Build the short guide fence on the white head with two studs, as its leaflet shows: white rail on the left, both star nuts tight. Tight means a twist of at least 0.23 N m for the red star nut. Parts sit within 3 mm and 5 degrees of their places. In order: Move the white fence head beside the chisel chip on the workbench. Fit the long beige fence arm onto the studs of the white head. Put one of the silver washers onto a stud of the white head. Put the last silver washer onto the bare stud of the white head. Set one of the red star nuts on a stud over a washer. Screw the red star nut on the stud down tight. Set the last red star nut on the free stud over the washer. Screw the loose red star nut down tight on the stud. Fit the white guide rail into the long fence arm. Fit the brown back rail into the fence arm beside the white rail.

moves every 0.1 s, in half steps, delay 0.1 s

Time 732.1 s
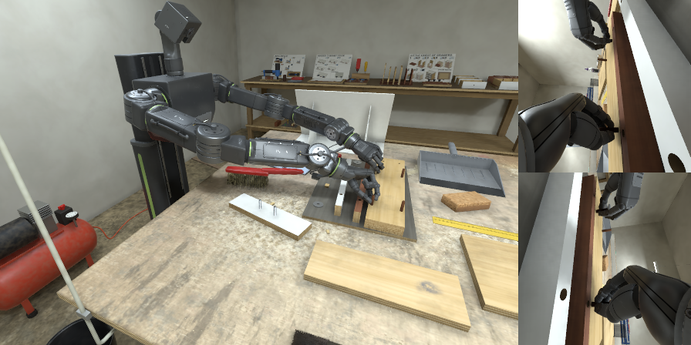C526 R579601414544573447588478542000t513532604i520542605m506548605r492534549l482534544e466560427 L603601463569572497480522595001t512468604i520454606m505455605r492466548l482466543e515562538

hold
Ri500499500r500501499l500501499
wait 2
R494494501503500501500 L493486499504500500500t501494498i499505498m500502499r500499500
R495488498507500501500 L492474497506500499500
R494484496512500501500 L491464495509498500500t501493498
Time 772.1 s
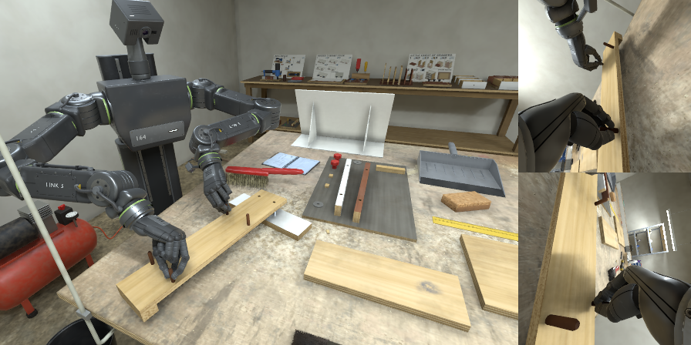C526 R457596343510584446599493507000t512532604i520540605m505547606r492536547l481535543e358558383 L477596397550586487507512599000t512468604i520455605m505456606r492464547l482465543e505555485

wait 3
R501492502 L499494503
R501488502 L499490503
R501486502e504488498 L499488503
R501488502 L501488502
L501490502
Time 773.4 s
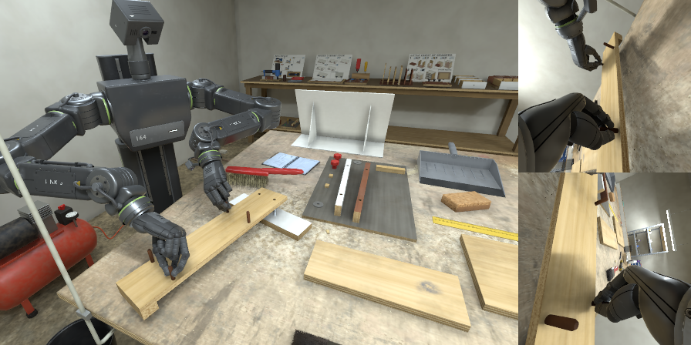C526 R458594343510584446599493507000t512532604i520540605m505547606r492536547l481535543e358556382 L477594397549586486507512599000t512468604i520454605m506456605r492464547l482465543e505554485

hold
hold
R499496503500502504500 L501498502501502506500
R499496503502502508500 L501498502503502510500
hold
R500498504500500504500
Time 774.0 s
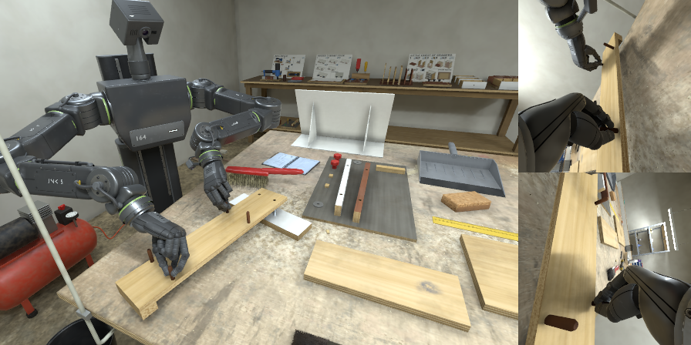C526 R458594343508584447600495506000t512532604i520540605m505547606r492536547l481535543e359555382 L477594397547587487507511599000t512468604i520454605m506456605r492464547l482465543e506554485

R499498503
hold
R499496503500500500500
hold
hold
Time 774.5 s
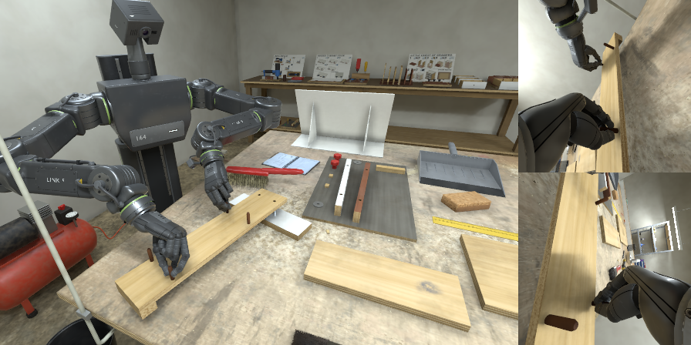C526 R458594343506585447600497506000t512532604i520540605m505547606r492536547l481535543e360555382 L477594397546588487507511599000t512468604i520454605m506456605r492464547l482465543e506554486

hold
hold
Rt500509497m499492496
hold
hold
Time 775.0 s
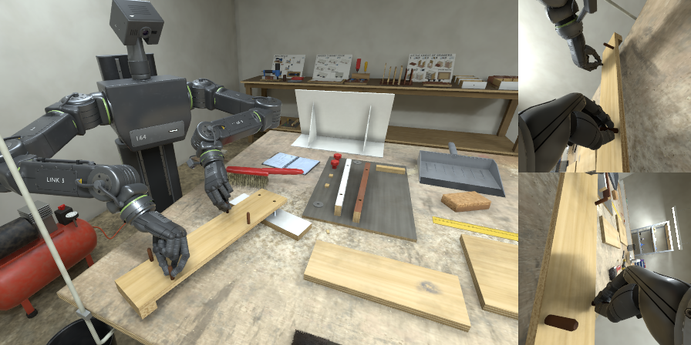C526 R458594343506585447600496506000t512533604i520540605m505547606r492536547l481535543e360555382 L477594397546588487507511599000t512468604i520454605m506456605r492464547l482465543e506554486

R501498502501500502500 L501498502499500503500
L503498501
R501500502 L503500501501500502500
hold
R499500503 L499500503
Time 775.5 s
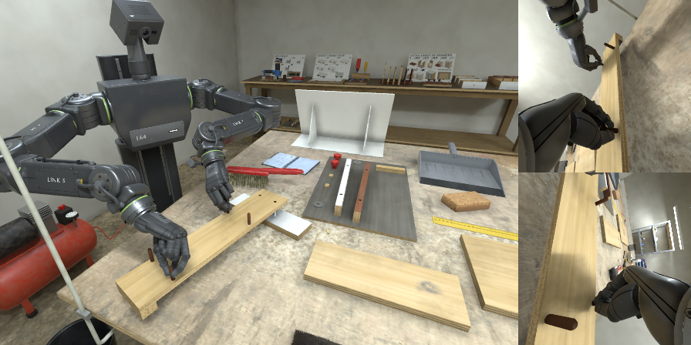C526 R458594343505585448600497506000t513533604i520540605m504547606r492536547l481535543e360555382 L478594397544589487507511599000t512468604i520454605m506456605r492464547l482465543e506554486

R501500502 L499500503
hold
R500500504 L500500504
hold
L497500504
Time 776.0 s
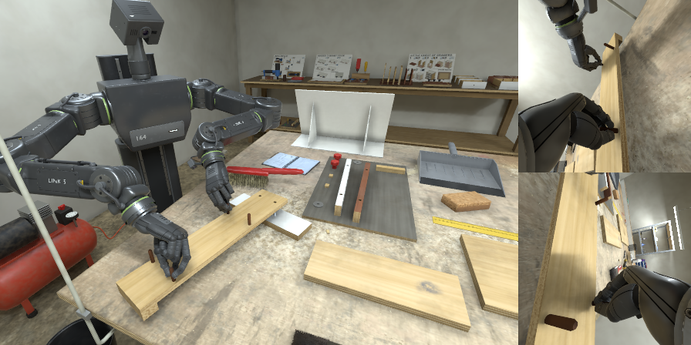C526 R458595343505585448600497506000t513533604i520540605m504547606r492536547l481535543e361555382 L478595397545589488507510599000t512468604i520454605m506456605r492464547l482465543e506554486

R497498504
R498498501 L498498501
L500498500
R501500502
L502498504
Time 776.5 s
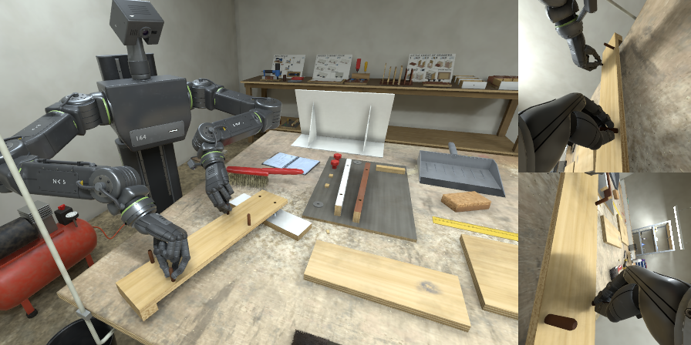C526 R458595342505585448600497506000t513533604i520540605m504547606r492536547l481535543e361555382 L478595397545589488507510599000t512468604i520454605m506456605r492464547l482465543e506555486

L500498504
L500500504
R497500504 L499500503
L499500503
hold
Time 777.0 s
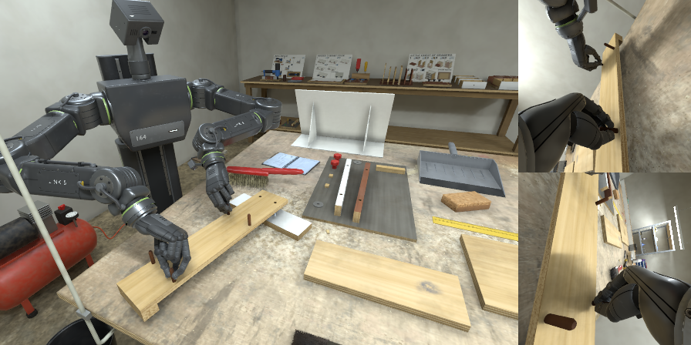C526 R458596343505585448600497506000t513533604i520540605m504547606r492536547l481535543e361555382 L478595397545589488507510599000t512468604i520454605m506456605r492464547l482465543e506555486

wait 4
R500496500 L498498501
L500498500
R501496502 L501498502
R500496504t498508497i500501500 L500496504
R498498505
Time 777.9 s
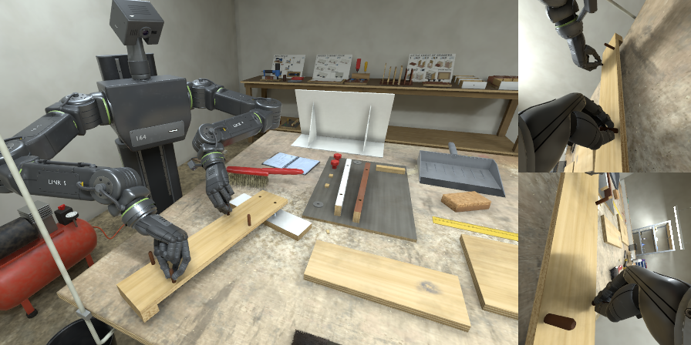C526 R458596342506585448600497506000t513533604i520540605m504547606r492536547l481535543e361555382 L478596397545589488507510599000t512468604i520454605m506456605r492464547l482465543e506555486

L497498504
R496498502 L496498502
hold
R500498500 L500498500
hold
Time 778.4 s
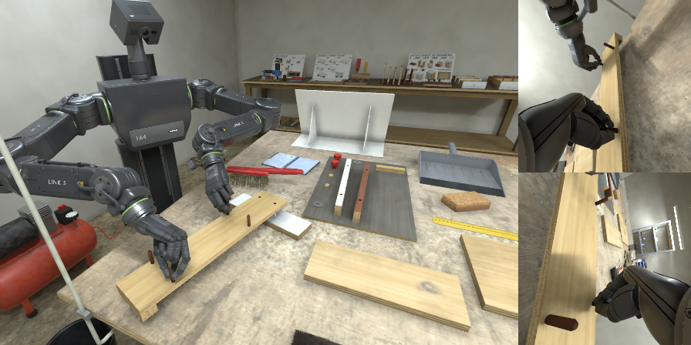C526 R458596343506585448600497506000t512532604i519539605m504547606r492536547l481535543e360555382 L478596397545589488507510599000t512467604i520454605m506456605r492464547l482465543e506555486

R502498504 L502498504
hold
R498496505t500508497i500500499m500493496
L497498504
R496498502
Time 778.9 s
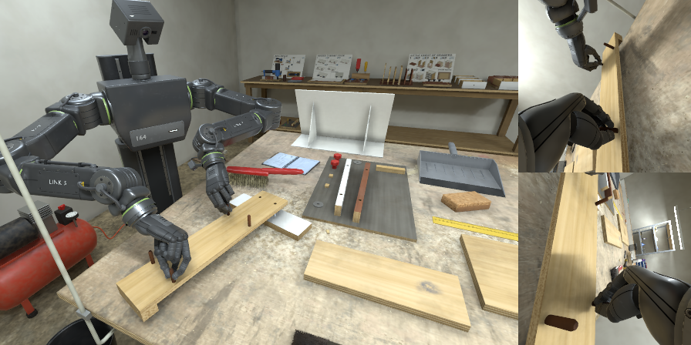C526 R458596343505585448600497506000t512532604i519539604m504547605r492536547l481535543e361556382 L478596397544589488507510599000t512467604i520454605m506456605r492464547l482465543e506555486

L496498502
hold
L501498502
hold
Lm500502499
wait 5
R501504502 L499504503
R501512502 L499512503
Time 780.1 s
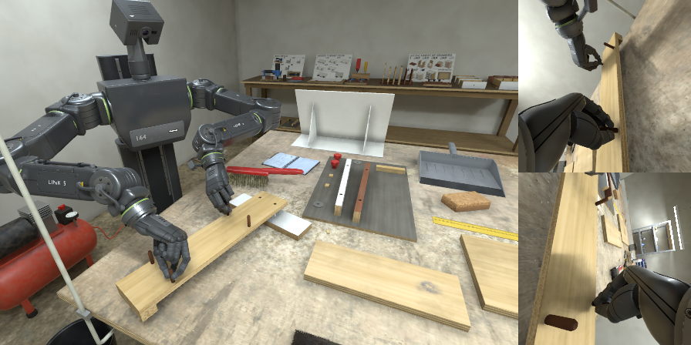C526 R458596343505585448600497506000t512532604i519539604m505547605r492536547l481535543e360556382 L478596397545589488507510599000t512467604i520454605m506455605r492464547l482465543e506555486

R501518502499500503500 L499520503e497508499
R499520503 L499522503499500503500e497508499
R499520503 L499520503
R499518503 L499520503
R501514502 L499516503
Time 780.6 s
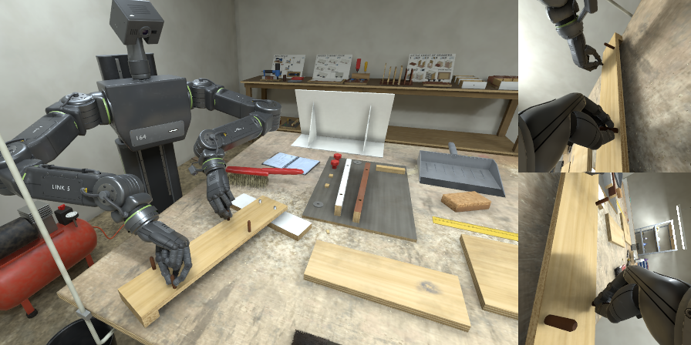C526 R458600342504585447600499506000t512532604i519538604m505547605r492536547l481535543e361557383 L478600397544589487507511599000t512467604i520454605m506455606r492464547l482465543e506557486

R501512502 L499512503
L499506503
hold
hold
hold
hold
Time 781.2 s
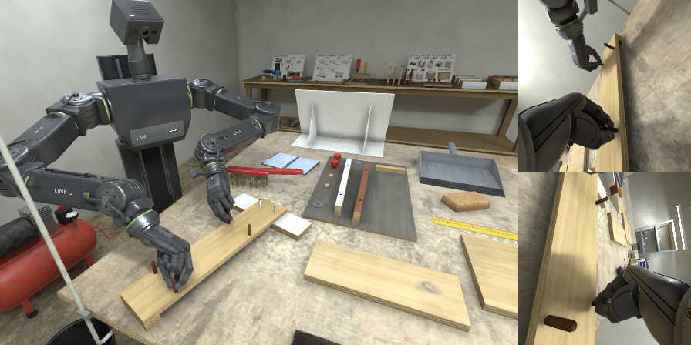C526 R458603342505585447600498506000t512532604i519539604m505547606r492536547l481535543e362558383 L478603397543589487507511599001t512468604i520453606m506455606r492464547l482465543e505558486

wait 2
R499498503t500504499m500497499 L501498502t500496499i499503499m500501500
Rt499500500m500499500 Lt500501500i500501500m500501500
Rt500499500i500501501m500501500 Li500499500m500499500
Rt500498500i500502501m500502500 L499500503t500501500i500498500m500498500
Rt500498500i500503501 L499500503t500502500i500498500m500497500
Rt500497500i500503501m500502500 Lt500503500i500498500m500497500
Rt501492500i500514500m500508499r500499503l501499502 Lt500509500i500492499m500489499r500500501l500500501
Rt501490500i500519498m500510499l501498503 Lt500509500i500491499m500489499r500502505l501502503
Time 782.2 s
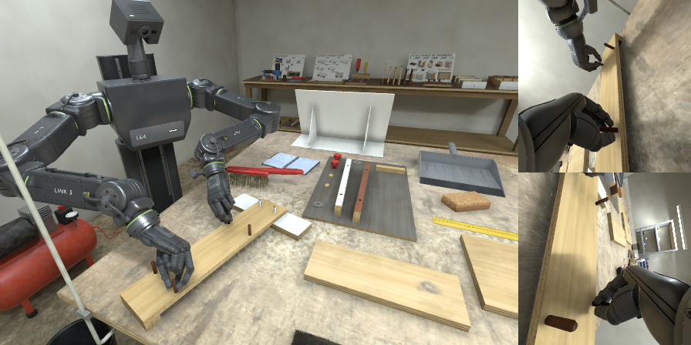C526 R458603342504585447600498506005t511528604i519541605m505550606r492536547l481535543e362558383 L478603397544589487507511599008t512471604i520450606m506451606r492464547l482465543e505558486

Rt501493500i501522498m500507500r500498506l501499504 Li500493500l500501504
Ri501510500m501503500r500500503l500499503 Lt500504500r500501502
Ri501501501r500501503 Lr500500502l500500501
Rr500500502l500500501 Ll500500501
Rl500500501 Ll500500501
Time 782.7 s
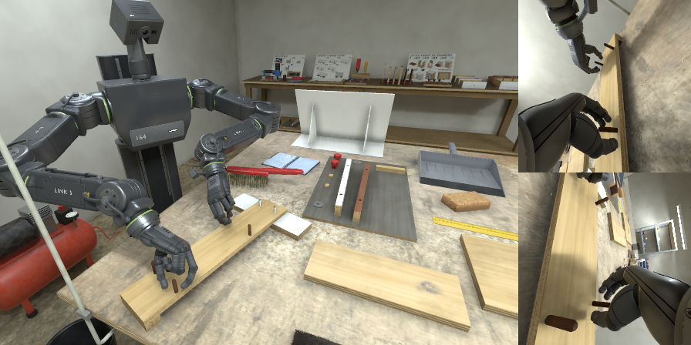C526 R458603342505585447600498506027t512520604i520560605m505559605r492535553l482533548e362558383 L478603397544589487507511599026t512480604i520441606m506441605r492466552l482467547e505558486

Rl500500501 Lr500500502l500500501
Rr500499501l500500501 Ll501500501
Rl500500501 Lr500500502l501500501
Rl501500501
Rr500500501 Ll500500501
R499494503 L499496503
R499468503l500500501 L499480503
R496438506 L500460504
R490412525503498501500 L504438507
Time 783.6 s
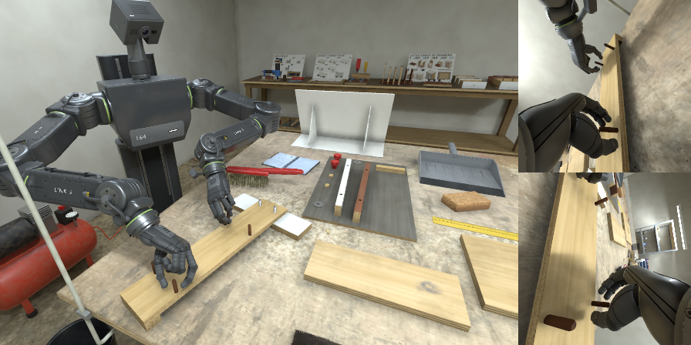C526 R458601342504585447600499506027t512520604i520559605m506559605r492534556l482533550e362558383 L478602397544589487507511599026t512480604i520441606m506441605r492466555l482467550e505558486

R481402547505498502500 L508426512
R473406571510496502500 L516428523e516460519
R467418583511494504500 L526436534e519462531
R469436578511494504500 L527452536e519472533
R475452563508494503500 L522466531e514482529
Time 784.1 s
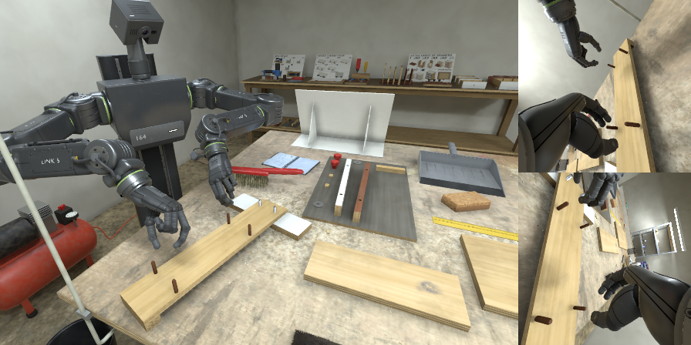C526 R454583352505587451600499508027t512520604i520559605m506559605r492534556l482533550e356550382 L480588400544589487507511599026t512480604i520441606m506441605r492466555l482467550e508551490

R484472539 L513480518e508490516
Le503496505
R497496508503500501500
hold
hold
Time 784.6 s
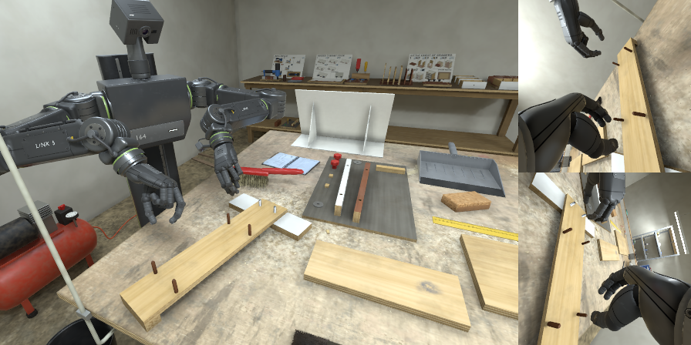C526 R451577361505589454599500511027t512520604i520559605m506559605r492534556l482533550e352547382 L483584403544589487507511599026t512480604i520441606m506441605r492466555l482467550e510548494

hold
Li500498500m499501500
Lt500507501i499491501m499507497
Lt500518501i496480501m499520481
Lt501526500i495475499m500520468
Lt501523498i495480497m502511468
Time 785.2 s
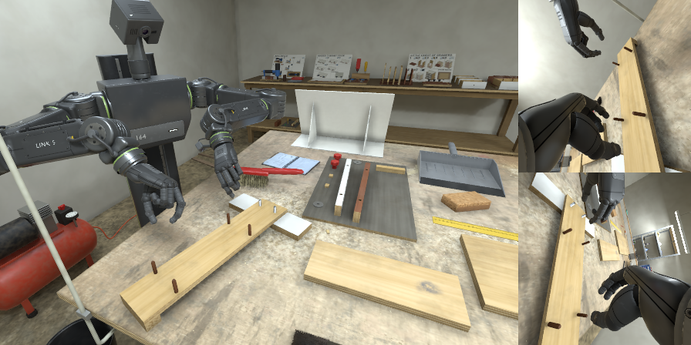C526 R451577361505589455599500510027t512520604i520559605m506559605r492534556l482533550e353547382 L483584403544589487507511599038t512492606i518426607m503457592r492466555l482467550e510548494

Li496490497m501502480
Lm500501490
Lm500501495
hold
L514498515498496501500t500495501i500505500
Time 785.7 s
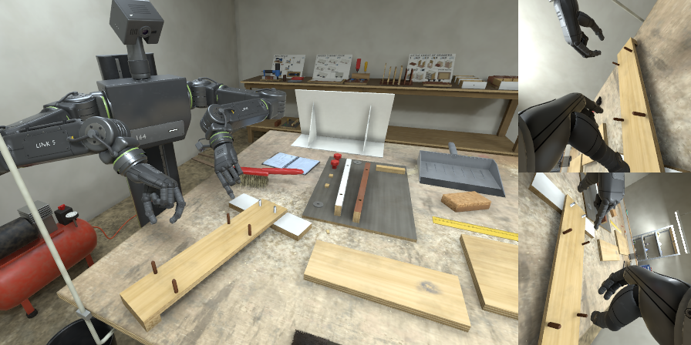C526 R451577361505589455599500510027t512520604i520559605m506559605r492534556l482533550e353547382 L483584403544589487507511599059t513510603i513414605m505463563r492466555l482467550e510548494

L539498534497486504500t500491500i500511494
L566498557497478508500t500489495i500511491
L586498576496470511500t500488488i500508487e527498587
Re502492499 L599498588495466512500t500489487i500507490
L605496591495462512500t500494493i500503495
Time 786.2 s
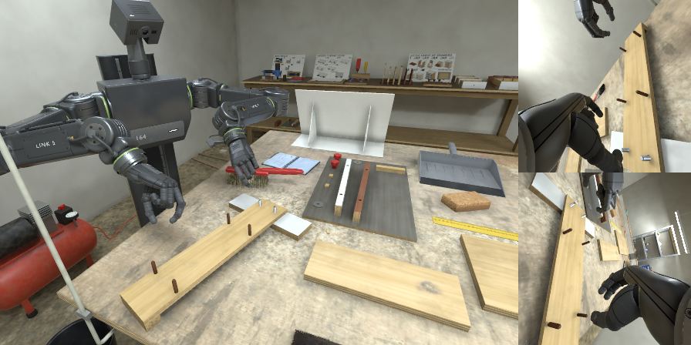C526 R451577361505589455599500510027t512520604i520559605m506559605r492534556l482533550e353548382 L495584413541591491493513599036t513494596i513429595m505463563r492466555l482467550e514549503

L606496593495462512500t500496496i501503498
R498498501 L606498593495462512500t499499499i500501499
L606498593495462512500t499496499i500504499m500500498r500500499l500500499
L608498592495462512500t500499500i500501500m500500499r500501500l500501500
L608496592496464511500r500500501
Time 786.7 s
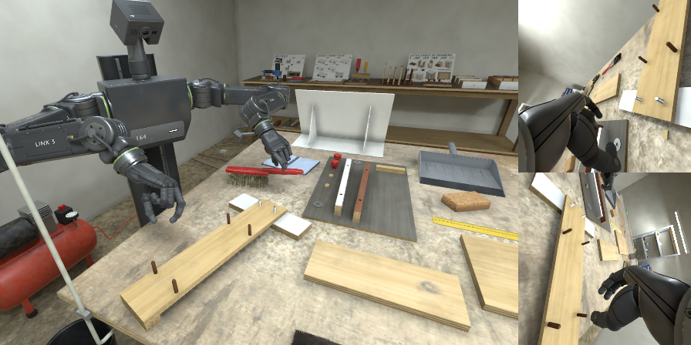C526 R451577361505589455599500510027t512520604i520559605m506559605r492534556l482533550e352546382 L518584433534594497465515592027t512488591i513434591m505463562r492466555l482467549e517549526

L605496591495464513500m500500501r500500501
L606496593495462513500e485486574
L605496591495462512500e483488566
L606496593496462511500e483484562
L606496593495464512500e483490551
